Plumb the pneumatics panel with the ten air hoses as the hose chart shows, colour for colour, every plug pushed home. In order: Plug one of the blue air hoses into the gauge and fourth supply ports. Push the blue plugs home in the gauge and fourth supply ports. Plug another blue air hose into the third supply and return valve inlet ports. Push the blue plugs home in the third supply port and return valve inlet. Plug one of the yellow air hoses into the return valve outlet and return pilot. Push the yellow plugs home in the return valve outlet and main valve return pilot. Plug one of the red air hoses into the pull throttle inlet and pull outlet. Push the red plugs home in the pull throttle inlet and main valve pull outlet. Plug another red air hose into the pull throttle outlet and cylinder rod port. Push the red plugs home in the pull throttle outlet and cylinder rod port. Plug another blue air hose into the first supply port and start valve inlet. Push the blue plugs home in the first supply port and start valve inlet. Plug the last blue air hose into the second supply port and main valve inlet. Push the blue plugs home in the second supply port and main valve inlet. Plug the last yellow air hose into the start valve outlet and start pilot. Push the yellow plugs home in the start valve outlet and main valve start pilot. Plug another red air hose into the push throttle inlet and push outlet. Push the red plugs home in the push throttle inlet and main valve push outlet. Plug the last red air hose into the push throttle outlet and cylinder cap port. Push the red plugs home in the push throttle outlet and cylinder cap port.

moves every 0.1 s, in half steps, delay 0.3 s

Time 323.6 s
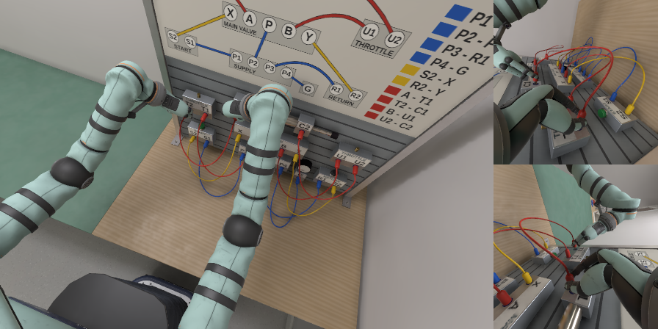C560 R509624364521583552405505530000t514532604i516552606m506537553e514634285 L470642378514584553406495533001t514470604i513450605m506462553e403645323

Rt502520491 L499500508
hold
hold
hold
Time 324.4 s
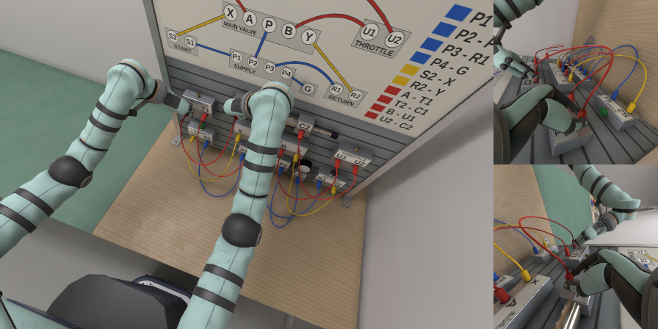C560 R510624365520583552405505530000t515532604i516552606m506537553e513633286 L470642379514584552406495533001t514470604i513450605m506462553e403643323

Rt500517493i500479491 Lt499483493i503517493
R499500502t500507498i500492498 L497500503t499493498i501507498
R498500499t499500500i499500500 L496500500t500501500i499500500
R493502486t499499500i497502500 L492502488t500501500i499499500
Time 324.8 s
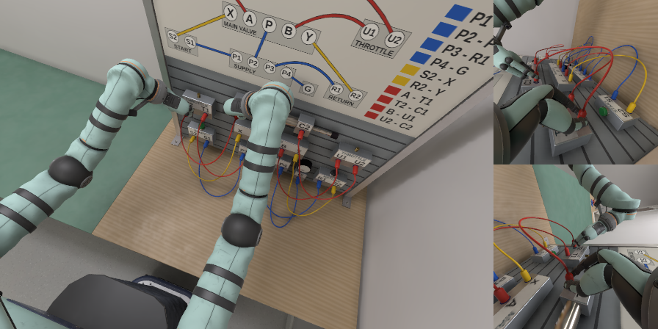C560 R510624365520583552405505530000t515532604i518552606m506537553e513633286 L470642379514584552406495533001t514470604i514450605m506462553e403643323

R485504474t500499500i499502500 L490502472t500502500i500499500
R484500471t501498499i499502499 L490500467i500499500
R488494473 L491496475
R493494482t500497500i499500500m500500501 L494494484t500501500m500500502
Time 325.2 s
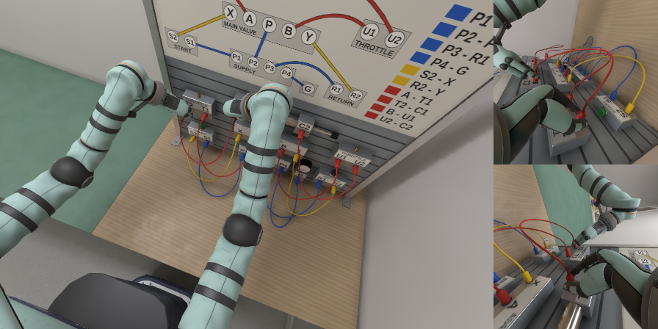C560 R508625364521583552405505530003t515530605i517554607m506537553e514636285 L469643377514584553406495532005t514472605i513448606m506462553e402647323

Rt499497500i498499500m500499505
Rt498498500i498498499m500500505 Lt499501500m500501506
Rt497501500i497496499m499500508 Lt499498500i500504500m499501508
Rt498504500i498494499 Lt499495500i501507500
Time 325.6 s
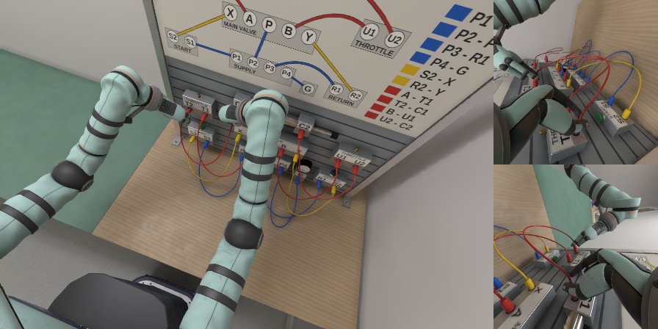C560 R507625360521583552405505530006t515527604i515555606m506537556e515638284 L468642374514584553406495532006t514474605i513447606m506463555e401649322

Ri499496500 Lt499495500i501507500
Rt500504500i500495500m500500501 Lt500495500i501508499
Rt500504500i501496500 Lt500495500
Ri501495500 Lt500495500i501507498
